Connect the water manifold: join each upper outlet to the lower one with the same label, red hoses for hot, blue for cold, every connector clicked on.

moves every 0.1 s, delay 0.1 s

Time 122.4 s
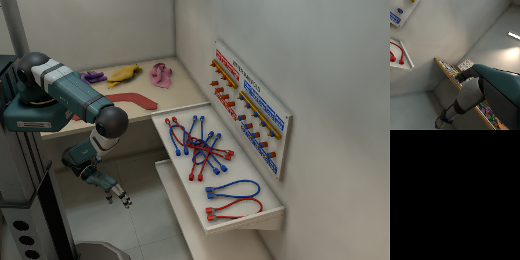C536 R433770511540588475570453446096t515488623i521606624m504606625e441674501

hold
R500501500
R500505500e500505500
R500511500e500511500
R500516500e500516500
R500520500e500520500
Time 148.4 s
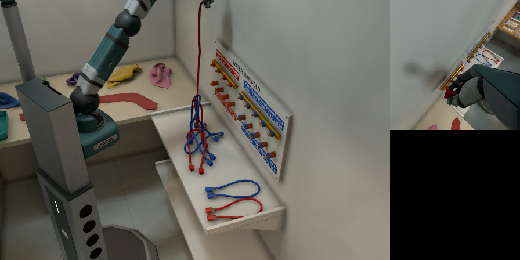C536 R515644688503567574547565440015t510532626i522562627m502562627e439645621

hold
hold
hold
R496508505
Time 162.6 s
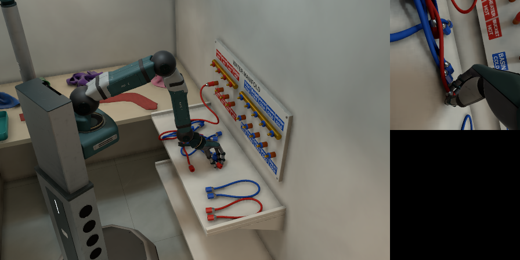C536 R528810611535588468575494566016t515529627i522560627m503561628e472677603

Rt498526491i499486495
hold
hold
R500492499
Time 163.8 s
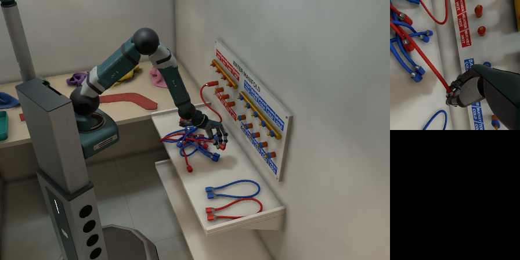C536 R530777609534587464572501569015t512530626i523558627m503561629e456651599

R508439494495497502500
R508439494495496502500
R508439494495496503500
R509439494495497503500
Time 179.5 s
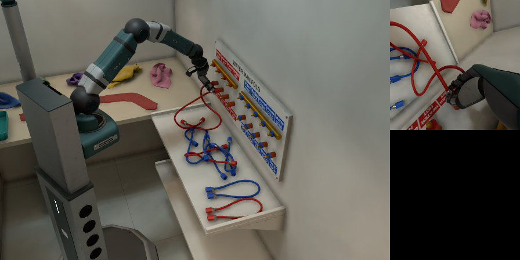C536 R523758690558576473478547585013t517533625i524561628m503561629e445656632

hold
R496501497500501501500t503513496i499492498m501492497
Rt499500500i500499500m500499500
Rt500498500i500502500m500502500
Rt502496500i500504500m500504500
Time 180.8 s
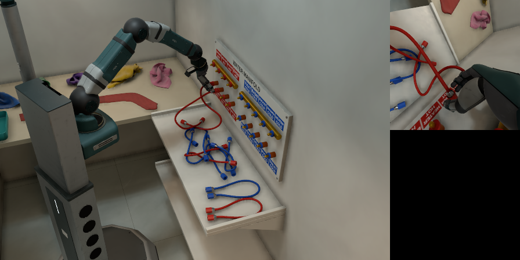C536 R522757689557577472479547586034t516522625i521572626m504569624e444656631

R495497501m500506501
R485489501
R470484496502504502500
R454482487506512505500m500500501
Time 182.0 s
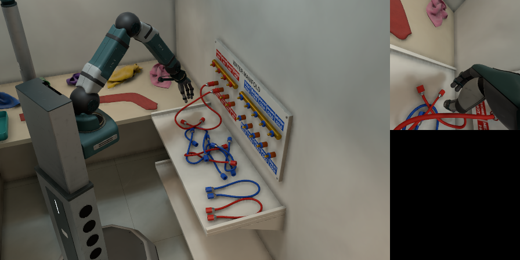C536 R494776695519597482539509592034t515522625i521571626m504571626e437651633

R543544505528523494500
R545540500528521493500
R540533498525517493500
R531525497519512494500
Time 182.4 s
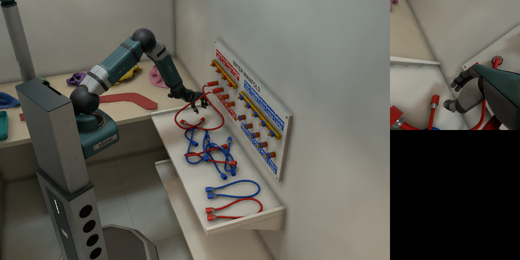C536 R511793698524596513565474571034t515522625i521571626m504571626e450670639

R520516498512507496500
R510507499506503498500
R503501499502501499500
R501500499
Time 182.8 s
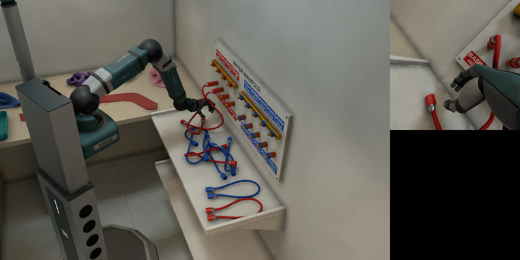C536 R518799698530592525570461560034t515522625i521571626m504571626e456682640

hold
hold
hold
hold
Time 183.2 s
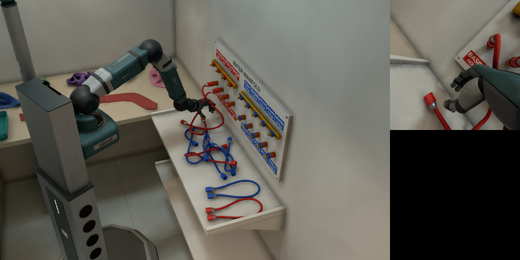C536 R518799698530592525570461560034t515522625i521571626m504571626e456682640

hold
R491502479508508506500t500501500i500499500m500499500
R482504458515516512500t501507499i499495499m500497499
R480504451518519515500t500501500i500499500m500499500
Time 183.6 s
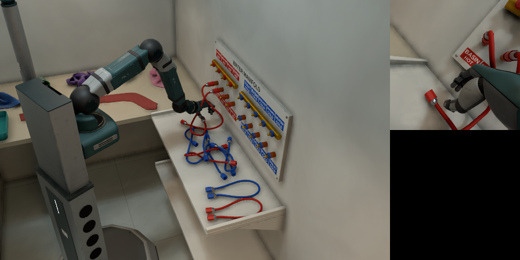C536 R516799692527592530576461552033t515523625i521571626m504571626e457681639

R483504460517519517500t501509498i500494499m500497499
R488504479515518520500t500499500i500501500m500499500
R494503499512515521500
R504502519505508517500
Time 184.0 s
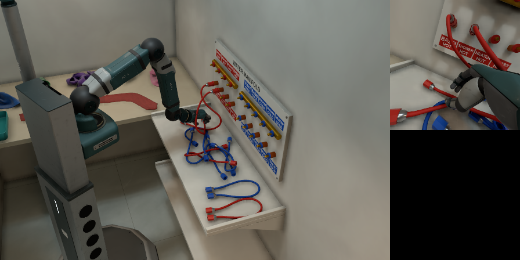C536 R509801680513588546594475521025t516528624i521567625m504568625e459678634

R512501532498501512500i500501500m500501500
R513501532495497506500
R511501523495496502500
R506500512497497500500
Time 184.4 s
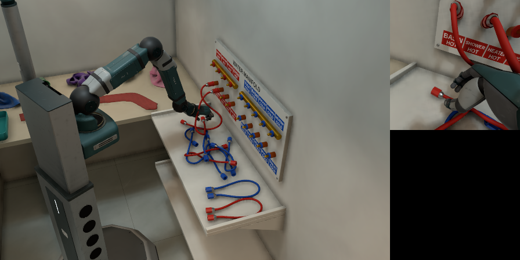C536 R512802692501590544598490520029t515525624i521569625m504569625e457678637

hold
hold
hold
hold
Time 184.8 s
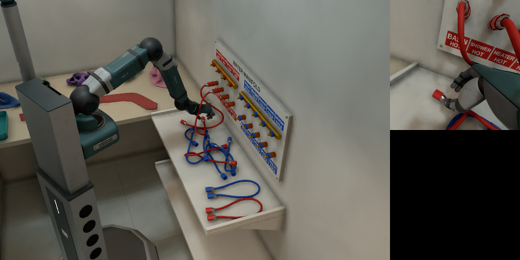C536 R513802693500590543597490522029t515525624i521569625m504569625e457679638

hold
R499511512499497500500t500499500
R499521523498495500500
R499522521498496500500
R499516511499498500500
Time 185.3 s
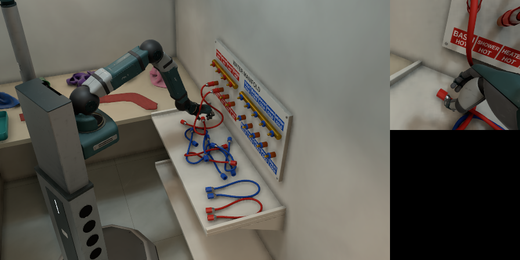C536 R513806698499591541596490525030t515525624i521569625m504569625e457684640

R499508504
hold
hold
R500500500
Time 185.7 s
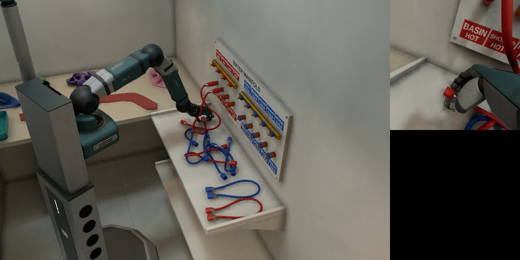C536 R513810701498591540596491527030t515524624i521569625m504569625e457688642

hold
Rt500507500i500493500m500493500
Rt500512500i500489500m500488500
Ri500489500
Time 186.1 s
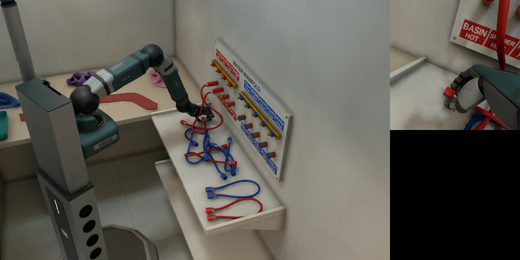C536 R513810701498591540596490527024t515527624i521566625m504566625e457688642

Rt500510500i500490500m500493500
Rt500517498i500489499m500490499
Rt500524495i500488498m500487497
Rt501529492i499485496m500485495
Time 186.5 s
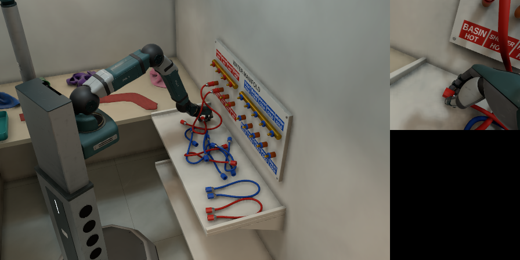C536 R513810701498591541596490527017t515529626i522562627m504560627e457688642

Rt501532489m501483492
Rt501530490m502483490
hold
hold
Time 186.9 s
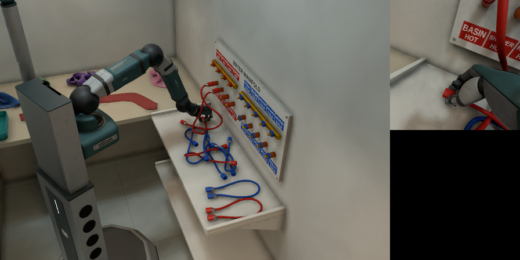C536 R513810701498591541596490527015t514530627i522562628m504559628e457688642

hold
hold
R498491498
R493481495502502502500
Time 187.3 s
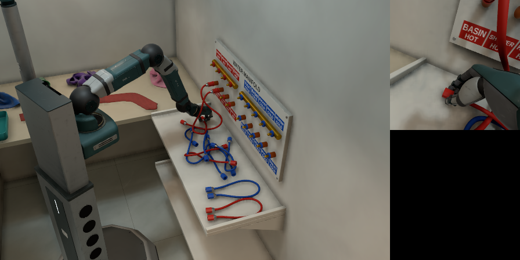C536 R513810701498591541596490527015t514530627i523561628m506559627e457688642

R478480489507508506500
R462486485511513512500
R459487488513516516500
R465481494512518519500
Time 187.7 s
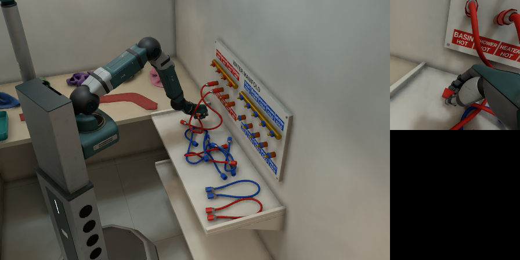C536 R504803697494587549599497516015t514530627i523561628m506559627e454678641

R477467500508518522500
R486453505505519523500
R492444508503519523500
R494442508502520522500
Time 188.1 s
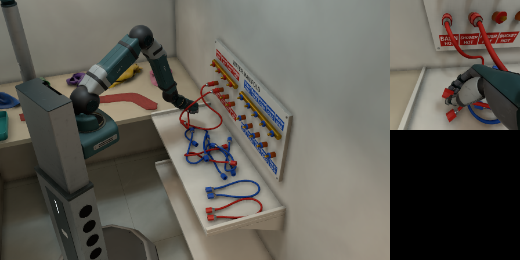C536 R493789696485576563596526491015t514530627i523561628m506559627e446664638

R497441508501521521500
R499442506500522520500
R503445504500524519500
R507449502500525517500
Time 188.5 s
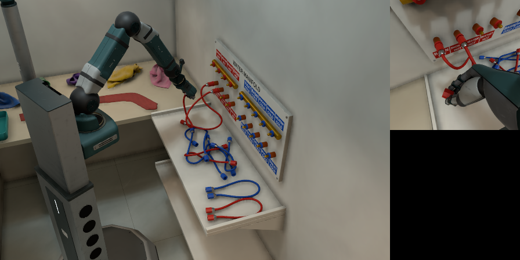C536 R492765699484570569577553465015t514530627i523561628m506560627e436648630

R512453500500525515500
R516455498500526514500
R519456497500527513500
R521459498500526511500
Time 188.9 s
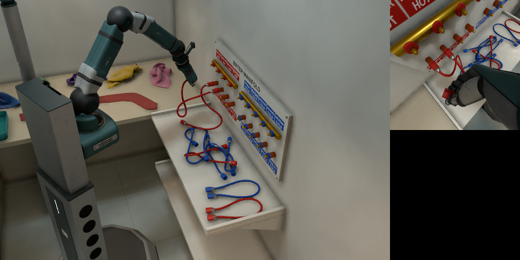C536 R497745699495567574546567442015t514530627i523561628m506560627e431642624

R527469503500521508500
R531480507500515505500
R527491508500508503500
R519497506500503501500
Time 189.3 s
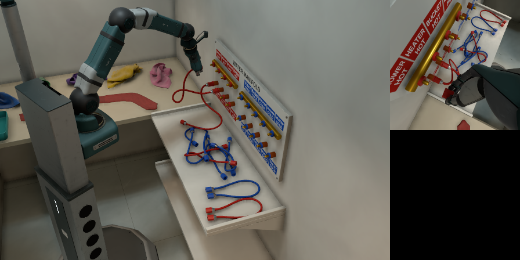C536 R510731700511568573516571431015t514530627i523561628m506560627e436645626

R510500503
hold
hold
hold
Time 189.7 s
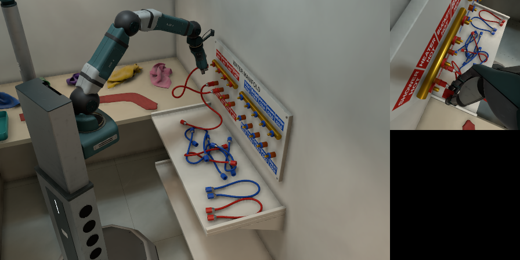C536 R513731701511568572514571431015t514530627i523561628m506560627e437647627

hold
hold
R504499502501502500500
R508499503501504500500
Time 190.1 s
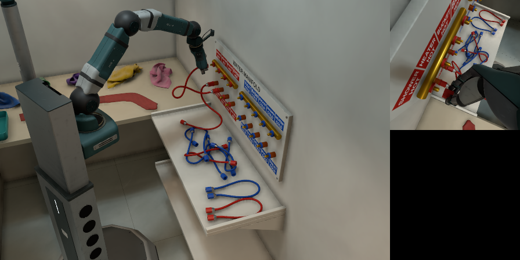C536 R513731701512568573515571431015t514530627i523561628m506560627e437647627

R510500504
R510500504500502501500
R509499504
R509499503499502502500
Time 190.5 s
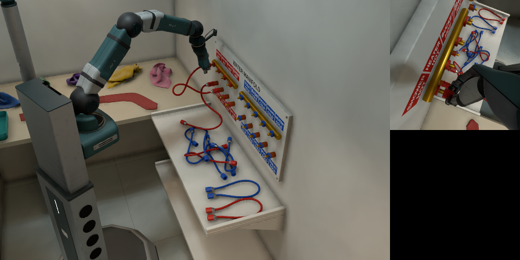C536 R517731703514567572511572431015t513530627i523561628m506560627e440649628

R510498505498505504500
R512498507497507506500t507511495m496493496
R511498507497506505500t510510495
R512498507498505504500t516509494i498488496
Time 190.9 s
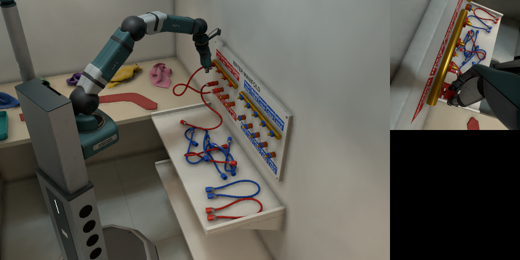C536 R520731704514572568501569427016t509531625i522560627m504563627e444656632

R510498506499503502500t519516492i499487496m500492497
Rt520523490m500492497
Rt515526491
R506499502
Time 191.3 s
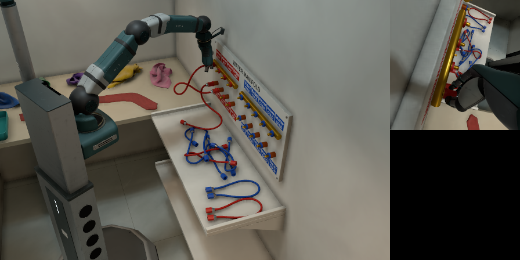C536 R521730705514574566497567426017t518531623i522562628m500563627e446659634

hold
R505500502501500499500t503525491
R502502500503498497500t501525490m501491496
R498503497504496495500t499525490
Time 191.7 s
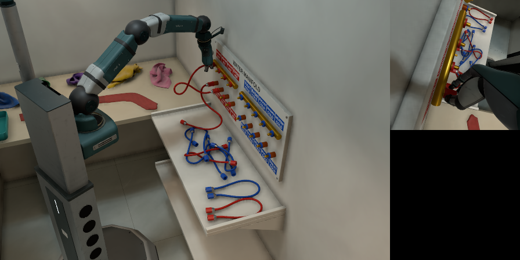C536 R521730705514573567498568426016t518533624i523563628m499564627e446659633

R496503496503495495500m502492496
R495503496502495496500t500526490m502493497
hold
R496502497
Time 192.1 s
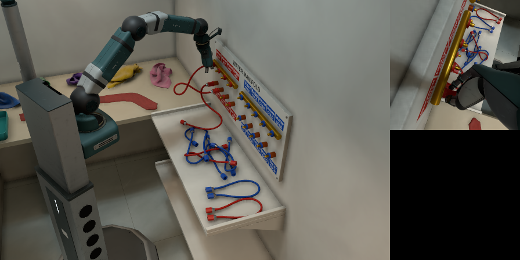C536 R521730705515569571508571430016t517532624i523563628m499563626e443653630

hold
hold
Rt501519494i499489497m501495498
Rt500506498i500497499m500499499
Rt499499500i500501500m500501500
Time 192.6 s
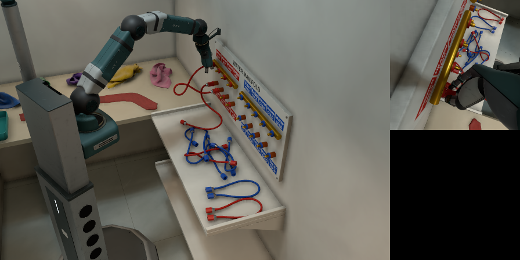C536 R520730704515568572509571430016t518532624i523562628m499563626e442653630

Rt499497500i499504500m500504500
R498501498500500500500t498496500i499506499m500506500
Rt497488499i499515497m502510499
Rt496488499i499510498m503507499
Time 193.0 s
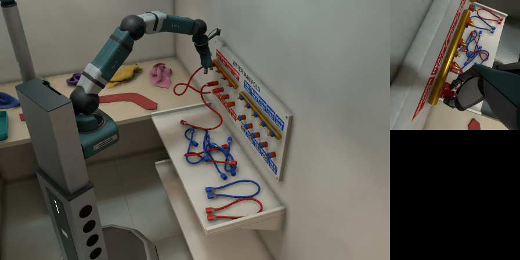C536 R520731704515568571509571430024t519527625i523566628m498566626e442652630

R500500500t497494500i499505499m504504500
Rt499501500i499499500m503500500
Ri499497500m502499500
Rt500503500
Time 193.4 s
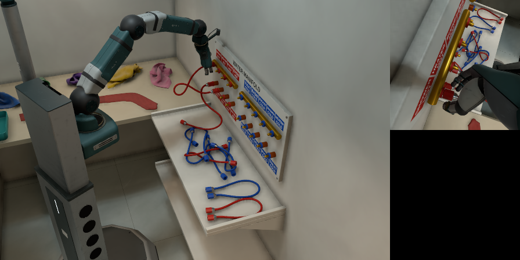C536 R520731704515568571509571430039t515520624i521574626m503573625e442652630

Rm501500500
R499499498m501500500
R494493488500498499500
R488488479499494498500
R486493474498482495500
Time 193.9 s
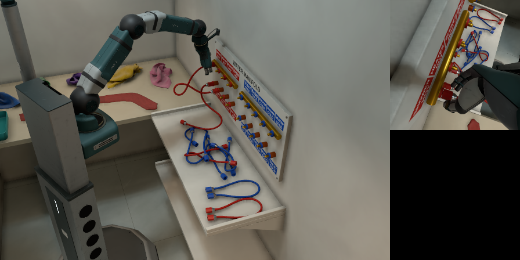C536 R519730702514568572510571430036t515521624i521572626m504572625e441650628

R488504476496472492500
R492514482495466490500
R494518486494464489500
R495519488494464488500
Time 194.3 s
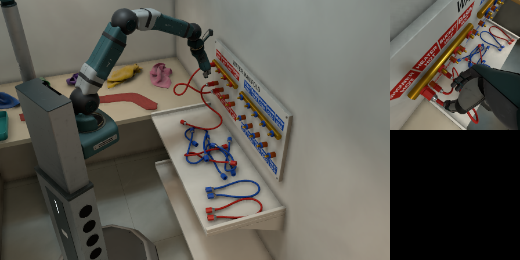C536 R513731693496571570541565436036t515521624i521572626m504572625e436643621

R494519489493465488500
R495520488492465488500
R498520483492465487500
R504521473491466486500
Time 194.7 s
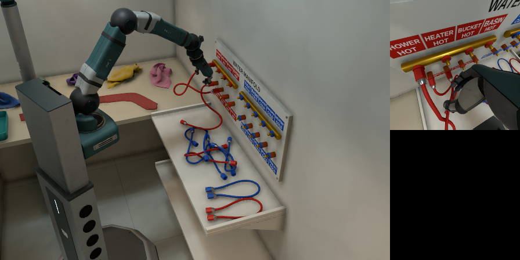C536 R510739687476580555578550462036t515521624i521572626m504572625e436642619

R510522462489467485500
R516524451487468485500
R520526444486469484500
R521526441485470484500
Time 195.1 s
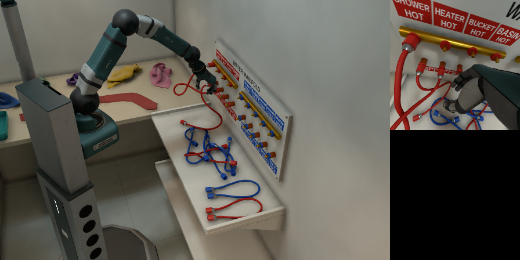C536 R513749671474592529596528499036t515521624i521572626m504572625e439642615

R521526441483470484500
R521527441481470485500
R521528443480471486500
R520532446479471486500
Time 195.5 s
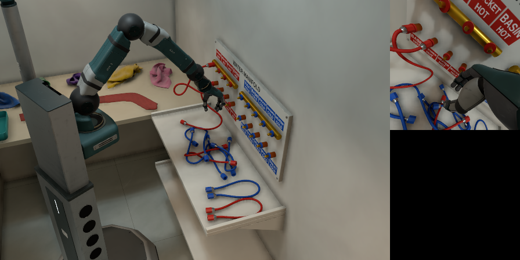C536 R523761646490599498592510537036t515521624i521572626m504572625e445644609

R520538451478471486500
R520545458478472487500
R520549464478472488500
R519549468478473489500
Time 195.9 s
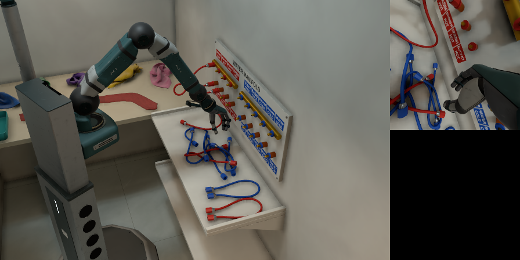C536 R532776625516594469572510569036t515521624i521572626m504572625e455652605

R517546471479476489500
R513536477484482492500
R508524485488487494500
R504511492
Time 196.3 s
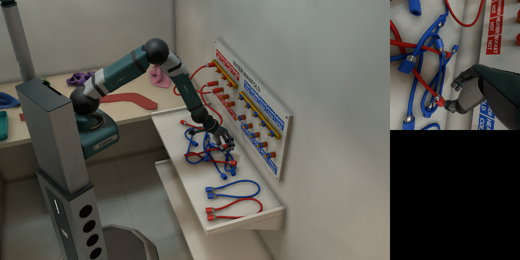C536 R541795612544577453547525585036t515521624i521572626m504572625e468668603

R501503498498498499500
R500500500
hold
R501502499
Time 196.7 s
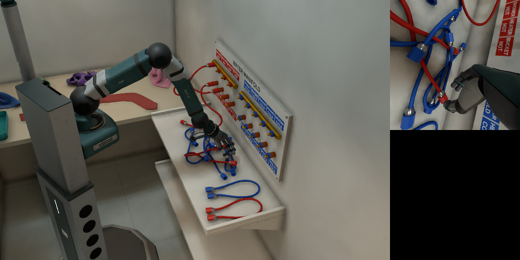C536 R541797611547574452544528586036t515521624i521572626m504572625e468669603

R504512493500501499500
R507521489500502498500
R506521491501502498500
R503515495
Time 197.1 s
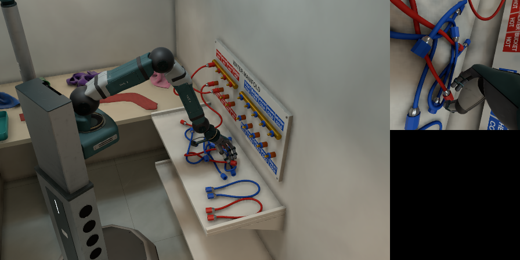C536 R543803608547573451546527585036t515521624i521572626m504572625e471673602

R500507498
R500502499500500500500
R500500500
R500500500
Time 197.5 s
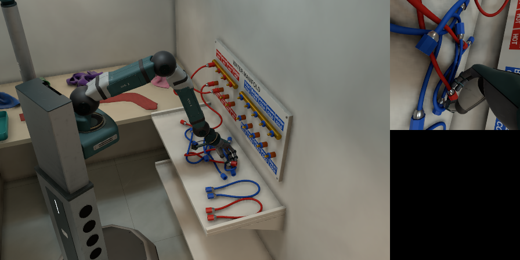C536 R544806607547573451547526584036t515521624i521572626m504572625e472677601

Rt500509500i500492500m500491500
Rt500515500i500488500m500487500
Rt500514500i500488500m500486500
Ri500491500
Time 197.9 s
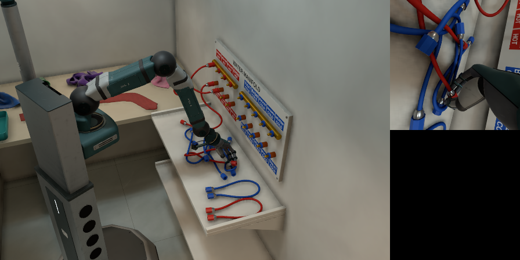C536 R544806607547573451547526584019t515530625i521564626m504564626e472677601

Rt500513498i500488498m500488498
Rt500519496i499484496m501484495
Rt500525493i499484495m501484494
Rt500531490
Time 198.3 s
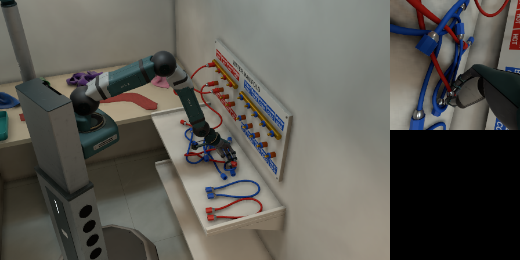C536 R544806607547573451547526584015t515529626i522558627m504560627e472677601

Rt500533489i499488496
Rt499534488
hold
hold
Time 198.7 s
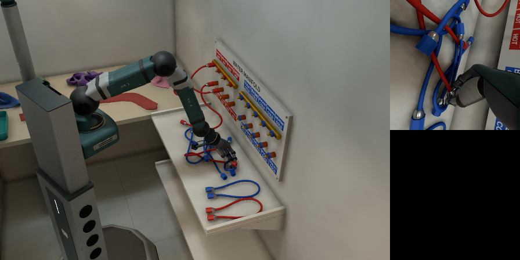C536 R544806607547573451547526584015t514531626i522559627m504561628e472677601

hold
R500488501
R499475501
R498459501
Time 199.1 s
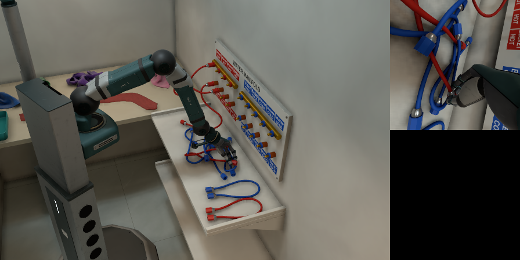C536 R544802608547573451547526584014t513531626i522559627m504562629e472675601

R497447500
R496439498
R496437496499500501500
R496435494
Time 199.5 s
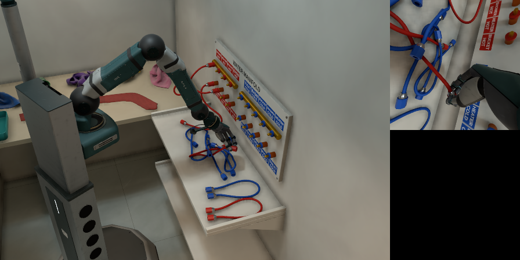C536 R542780608548573451547526585014t513531626i522559627m504562629e463659600

R496435494
R496435494
R496435494
R496435494500501501500
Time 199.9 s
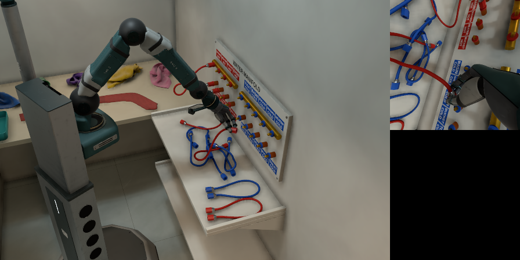C536 R540753606547573450547527584014t512531626i522559627m504562629e447643597

R496436494
R496436494
R497436494499500500500
R497435493
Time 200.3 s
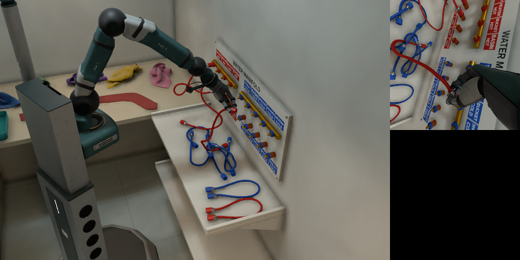C536 R538726604546573450547528584014t512531626i522559627m504562629e431632593

R496436493500501501500
R496436494500501501500
R496436495
R496436494
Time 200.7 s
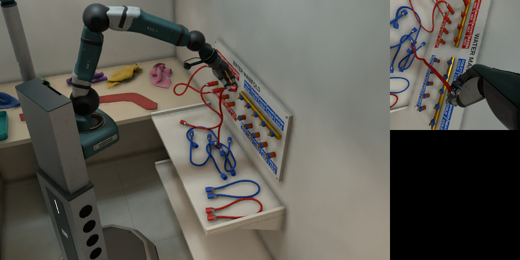C536 R537699601546573449547528583014t513532626i522559627m504562629e418628591

R496436494
R496436494499500501500
R497437494
R497437494500501501500
